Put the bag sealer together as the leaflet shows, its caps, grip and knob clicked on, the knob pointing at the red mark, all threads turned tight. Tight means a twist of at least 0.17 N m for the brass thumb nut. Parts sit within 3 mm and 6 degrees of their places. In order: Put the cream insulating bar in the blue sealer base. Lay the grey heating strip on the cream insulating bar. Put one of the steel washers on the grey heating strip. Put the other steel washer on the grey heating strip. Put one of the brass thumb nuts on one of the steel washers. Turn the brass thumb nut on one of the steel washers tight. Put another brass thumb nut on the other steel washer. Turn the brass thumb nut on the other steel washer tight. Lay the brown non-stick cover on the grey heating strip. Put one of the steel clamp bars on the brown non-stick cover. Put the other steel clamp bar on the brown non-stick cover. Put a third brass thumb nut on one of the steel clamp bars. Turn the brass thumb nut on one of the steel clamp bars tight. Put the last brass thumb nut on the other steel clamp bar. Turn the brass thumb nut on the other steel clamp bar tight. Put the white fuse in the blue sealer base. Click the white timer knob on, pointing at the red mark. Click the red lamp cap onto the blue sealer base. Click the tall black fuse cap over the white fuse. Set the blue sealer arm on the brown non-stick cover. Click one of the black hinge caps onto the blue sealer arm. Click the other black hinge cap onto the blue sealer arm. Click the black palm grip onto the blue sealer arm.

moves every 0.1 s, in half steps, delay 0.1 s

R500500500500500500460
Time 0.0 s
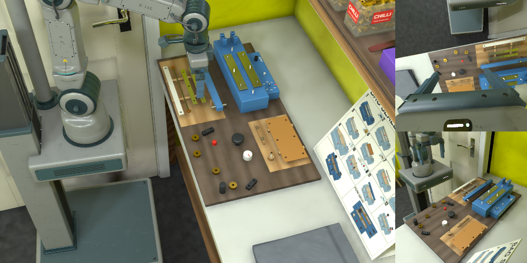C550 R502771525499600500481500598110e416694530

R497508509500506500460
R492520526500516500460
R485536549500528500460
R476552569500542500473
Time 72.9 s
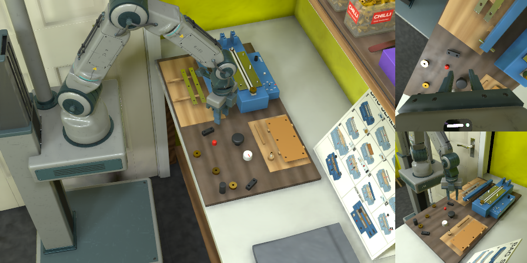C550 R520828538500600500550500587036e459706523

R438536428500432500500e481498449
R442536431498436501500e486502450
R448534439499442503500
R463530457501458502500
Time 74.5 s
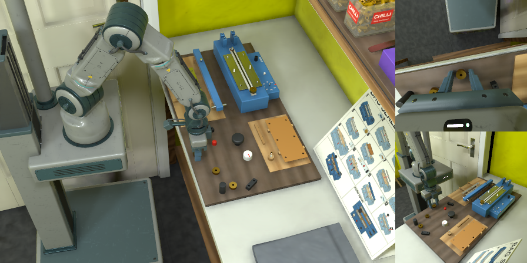C550 R502845516499600501482499598036e460709508

R500498500
hold
hold
R500500500500500500464
hold
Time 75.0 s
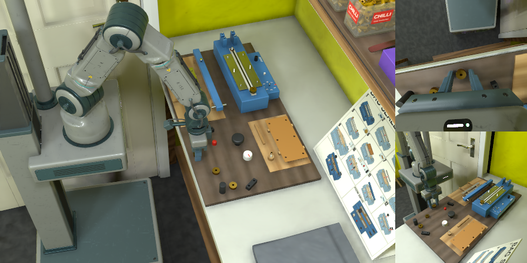C550 R502845516499600501482499598036e459709508

hold
hold
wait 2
R504484511500490500500
R507470527500478500500
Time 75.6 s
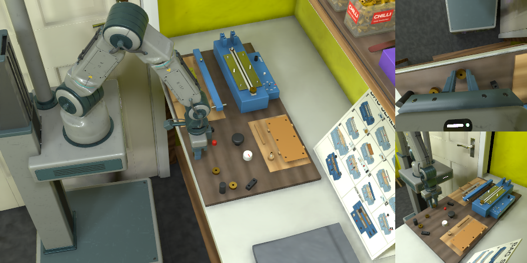C550 R502845516499600501482499598023e460709508

R515462552499456498500
R522464575500436500500
R527464588500424500500
R525466591500422500500
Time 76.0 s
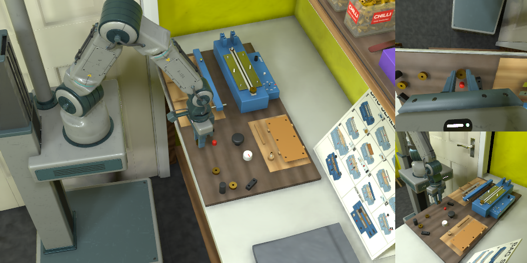C550 R505838526500600500454499589023e457707511

R525468589500422500500
R525468589500422500500
R527470588500422500500
R525470589500424500500e530516503
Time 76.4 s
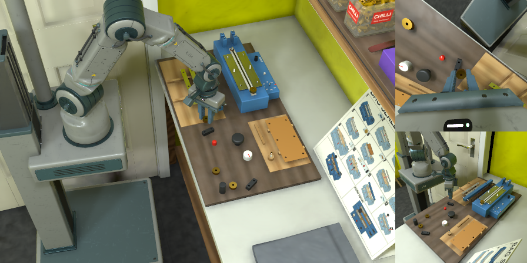C550 R510831545499600500413500550023e459707514

R525474591500424500500
R527476588500424500500
R525478591500424500500
R525480589500424500500
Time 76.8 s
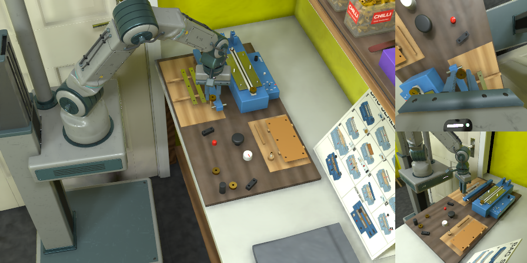C550 R514826561500600500400500503023e466711515

R525482589502422499500
R527482588502422499500
R527484588500424500500
R525484589500424500500
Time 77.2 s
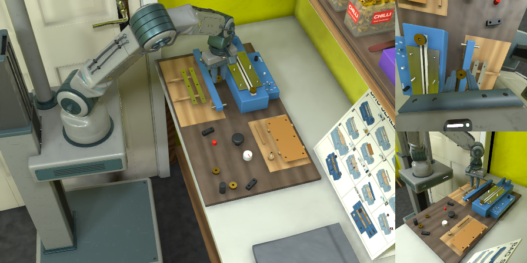C550 R520821582500600500418500443023e476718519

R525486591500422500500e554552535
R525486589500422500500e552556542
R525488589500424500500
R525488591500424500500
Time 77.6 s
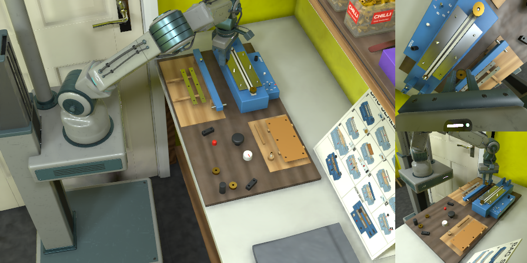C550 R525818601499600499461499408023e487729527

R525488591500422500500
R524494587502424499500
R522512573502434499500
R517532558500448500500
